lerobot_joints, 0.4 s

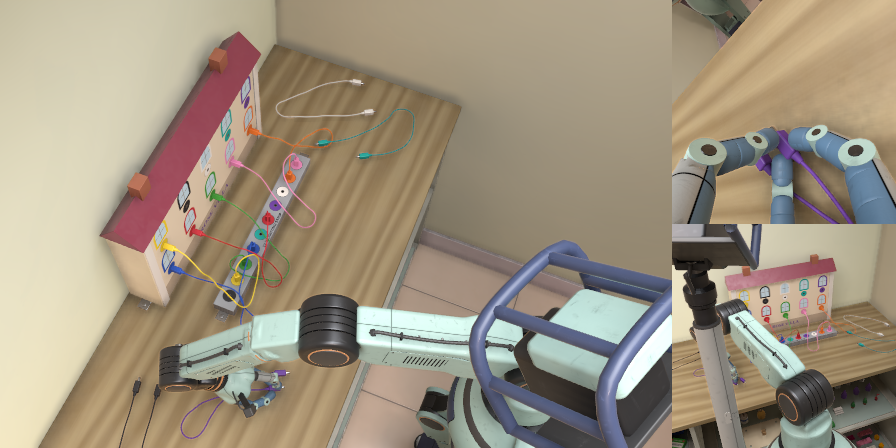R joints -19 66 60 -9 90 -5, 439 133 817, -59 -33 -73, 64 35 -68, 12, tips 0 -13 146, 12 6 146, -14 7 146. Torso joints 288. Base. Camera 195 581 2420, 14 -47 -87, -93 -36 4
{"j1.pos": -19.2, "j2.pos": 66.2, "j3.pos": 60.1, "j4.pos": -8.6, "j5.pos": 89.8, "j6.pos": -5.2, "grip.pos": 9, "thumb_x.pos": 0.0, "thumb_y.pos": -13.5, "thumb_z.pos": 146.3, "index_x.pos": 11.9, "index_y.pos": 6.1, "index_z.pos": 146.3, "middle_x.pos": -14.4, "middle_y.pos": 6.6, "middle_z.pos": 146.1, "t1.pos": 287.9, "forward.pos": 0.0, "left.pos": 0.0, "turn_left.pos": 0.0}

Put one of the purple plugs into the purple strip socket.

{"j1.pos": -19.3, "j2.pos": 65.1, "j3.pos": 60.8, "j4.pos": -8.6, "j5.pos": 90.1, "j6.pos": -5.2, "grip.pos": 5, "thumb_x.pos": 0.0, "thumb_y.pos": 9.1, "thumb_z.pos": 132.9, "index_x.pos": -15.1, "index_y.pos": -9.3, "index_z.pos": 125.3, "middle_x.pos": 12.6, "middle_y.pos": -7.1, "middle_z.pos": 126.5, "t1.pos": 287.9, "forward.pos": 0.0, "left.pos": 0.0, "turn_left.pos": 0.0}
